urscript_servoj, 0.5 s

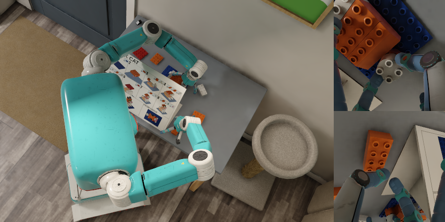R joints 101 20 -112 90 115 -32 -33, 394 53 63, -10 36 -93, -25 89 37, 4, tips 0 -9 123, 92 0 112, 0 9 123, -96 0 108. L joints 70 47 -78 81 -98 86 88, 494 280 48, -14 16 -98, 76 65 0, 25, tips 0 19 122, 76 0 121, 0 -19 122, -75 0 122. Torso joints 391. Base. Camera 13 -507 1732, 19 35 -92, 97 -23 11
servoj([1.7545, 0.3418, -1.9527, 1.5660, 2.0141, -0.5555, -0.5741]) # right
rq_move(247) # right
set_thumb([0.000, -0.009, 0.123]) # right
set_index([0.092, 0.000, 0.112]) # right
set_middle([0.000, 0.009, 0.123]) # right
set_ring([-0.096, 0.000, 0.108]) # right
servoj([1.2262, 0.8262, -1.3677, 1.4061, -1.7049, 1.5009, 1.5376]) # left
rq_move(205) # left
set_thumb([0.000, 0.019, 0.122]) # left
set_index([0.076, 0.000, 0.121]) # left
set_middle([0.000, -0.019, 0.122]) # left
set_ring([-0.075, 0.000, 0.122]) # left
set_torso([0.391])
set_base([0.000, 0.000, 0.0000])

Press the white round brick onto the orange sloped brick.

servoj([1.7507, 0.3406, -1.9494, 1.5588, 2.0176, -0.5611, -0.5806]) # right
rq_move(246) # right
set_thumb([0.000, -0.008, 0.123]) # right
set_index([0.096, 0.000, 0.108]) # right
set_ring([-0.096, 0.000, 0.109]) # right
servoj([1.2077, 0.8054, -1.3764, 1.3735, -1.7185, 1.4786, 1.5246]) # left
rq_move(235) # left
set_thumb([0.000, -0.009, 0.102]) # left
set_index([0.075, 0.000, 0.122]) # left
set_middle([0.000, 0.020, 0.091]) # left
set_ring([-0.075, 0.000, 0.121]) # left
